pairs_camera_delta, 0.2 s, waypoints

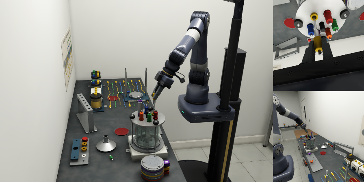R 92 24 1349, -48 85 22, 27 38 -88, 18. Base. Camera 1713, 0 -92 -39

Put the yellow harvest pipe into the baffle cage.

position x=+1 y=+67 z=+28 rotation rx=+0.1 ry=+0.2 rz=-0.6 grip=-8 | base forward=+0 left=-1 turn_left=+0.0
